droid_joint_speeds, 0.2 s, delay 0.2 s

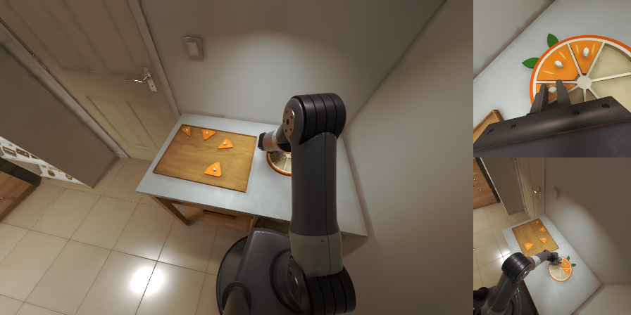R joints -30 53 88 105 -34 116, 597 173 37, 62 -26 -74, -39 -92 -1, 19. Torso joints 484. Base. Camera 9 182 699, 54 22 -81, 38 -92 0

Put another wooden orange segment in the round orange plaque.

[0.00, 0.00, 0.00, 0.00, 0.00, 0.00, 0.70, 0.000, 0.000, 0.000, 0.00]
